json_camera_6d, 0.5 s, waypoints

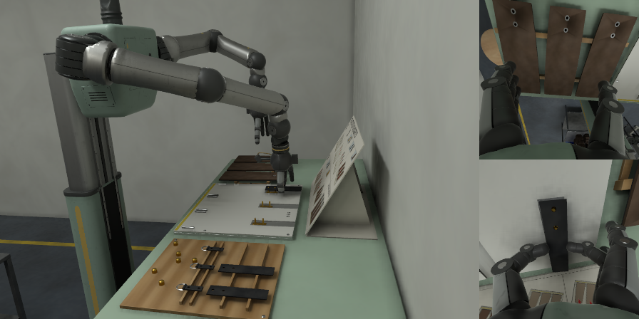R 158 104 1365, 11 91 40, 23 -42 88, 25, tips 0 -24 129, 23 78 145, 0 19 131, -23 77 145. L 88 -99 1623, 5 96 27, -21 28 -94, 126, tips 0 76 145, 23 -74 147, 0 -74 147, -23 -74 147. Base. Camera 505, -6 -96 -28
{"right": {"position": [0.158, 0.104, 1.365], "rotation": [-0.968, 0.002, 0.251, 0.227, -0.419, 0.879], "gripper": 0.025, "thumb": [0.000, -0.024, 0.129], "index": [0.023, 0.078, 0.145], "middle": [0.000, 0.019, 0.131], "ring": [-0.023, 0.077, 0.145]}, "left": {"position": [0.088, -0.099, 1.623], "rotation": [0.977, 0.006, -0.212, -0.206, 0.278, -0.938], "gripper": 0.126, "thumb": [0.000, 0.076, 0.145], "index": [0.023, -0.074, 0.147], "middle": [0.000, -0.074, 0.147], "ring": [-0.023, -0.074, 0.147]}, "base": [0.000, 0.000, 0.000]}

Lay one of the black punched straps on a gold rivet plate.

{"right": {"position": [0.158, 0.110, 1.367], "rotation": [-0.968, 0.003, 0.251, 0.227, -0.419, 0.879], "gripper": 0.011, "thumb": [0.000, -0.017, 0.126], "index": [0.023, 0.078, 0.145], "middle": [0.000, 0.010, 0.126], "ring": [-0.023, 0.077, 0.145]}, "left": {"position": [0.088, -0.099, 1.623], "rotation": [0.977, 0.006, -0.212, -0.206, 0.280, -0.938], "gripper": 0.126, "thumb": [0.000, 0.076, 0.145], "index": [0.023, -0.074, 0.147], "middle": [0.000, -0.074, 0.147], "ring": [-0.023, -0.074, 0.147]}, "base": [0.000, 0.000, 0.000]}
